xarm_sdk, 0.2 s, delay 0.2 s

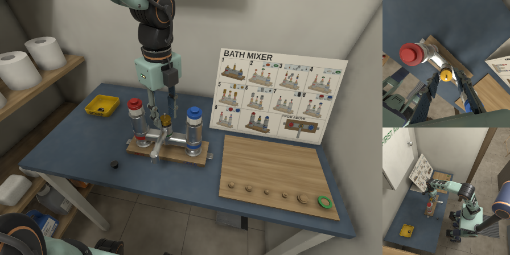R 446 -66 162, 0 0 -100, 84 -54 0, 46. Base. Camera 62 -217 528, 69 12 -71, 19 -98 2
arm.set_servo_cartesian([446.2, -66.4, 162.3, -179.8, 0.0, 57.6])
arm.set_gripper_position(285)
base.move(0.0, 0.0, 0.0)

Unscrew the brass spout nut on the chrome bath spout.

arm.set_servo_cartesian([446.1, -66.7, 162.1, -179.8, 0.0, 57.6])
arm.set_gripper_position(39)
base.move(-0.1, -0.1, 0.0)
